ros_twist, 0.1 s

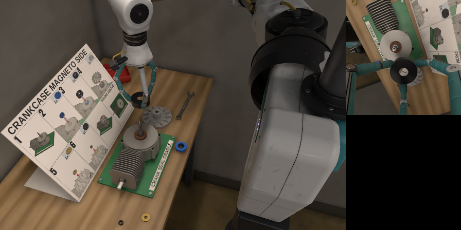R 393 -258 203, 1 0 -100, 65 -76 0, 51, tips 0 -30 198, 28 16 199, -28 17 199. Base. Camera 81 346 815, 23 -67 -71, -94 -33 0

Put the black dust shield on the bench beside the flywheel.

twist: {linear: {x: 0.048, y: -0.226, z: -0.003}, angular: {x: 0.00, y: 0.00, z: 0.00}}
gripper: {position: 0.036}
thumb: {thumb_x: 0.000, thumb_y: 0.000, thumb_z: 0.000}
index: {index_x: 0.000, index_y: 0.000, index_z: 0.000}
middle: {middle_x: 0.000, middle_y: 0.000, middle_z: 0.000}
cmd_vel: {linear: {x: 0.000, y: 0.000}, angular: {z: 0.00}}
